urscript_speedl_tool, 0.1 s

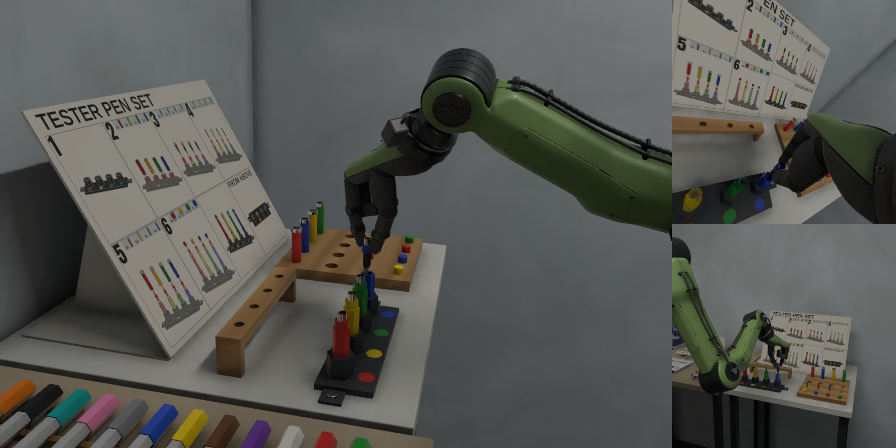R 47 251 705, -2 100 3, -60 -4 80, 3, tips 15 34 124, 16 58 126, 6 45 63, -11 43 56. Camera 1208, 1 31 95, 100 -3 0

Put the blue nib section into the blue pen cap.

speedl(in_tool([0.005, 0.000, 0.058, 0.01, 0.00, -0.09]), a=5)
rq_move(254)
set_thumb([0.000, 0.000, 0.000])
set_index([0.000, 0.000, 0.000])
set_middle([0.000, 0.000, 0.000])
set_ring([0.000, 0.000, 0.000])
